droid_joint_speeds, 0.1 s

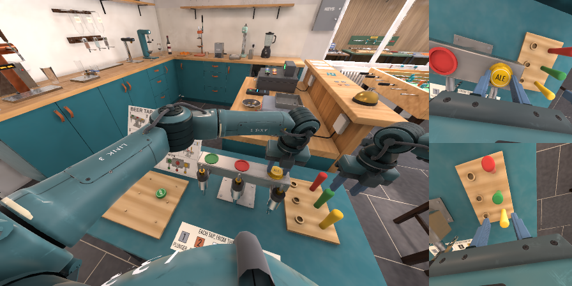R joints 111 63 -123 103 -84 74 -138, 440 -339 187, 0 0 -100, -10 -100 0, 46. L joints 87 -10 -91 66 -99 86 -107, 468 -135 200, 13 -2 -99, -7 -100 1, 41. Torso joints 455. Base. Head 11 40. Camera 110 17 592, 75 15 -64, 19 -98 0

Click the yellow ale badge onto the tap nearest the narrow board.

[0.00, 0.00, 0.00, -0.01, 0.01, 0.00, -0.01, 0.59, -0.04, -0.04, -0.04, -0.07, -0.02, -0.02, -0.02, 0.72, -0.002, 0.000, 0.000, 0.00, 0.00, 0.00]
